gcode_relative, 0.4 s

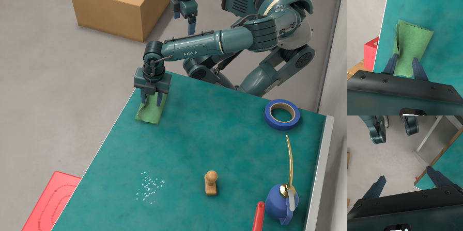R 348 53 126, 0 0 -100, 0 100 0, 110. L 556 251 29, 10 -2 -99, -82 56 -10, 40. Camera 809 1017 1014, -24 -55 -80, -92 40 0

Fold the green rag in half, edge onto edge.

T2 G91 G1 X6.7 Y-5.6 Z5.1 A-0.3 B-1.8 C-1.0 S45.2
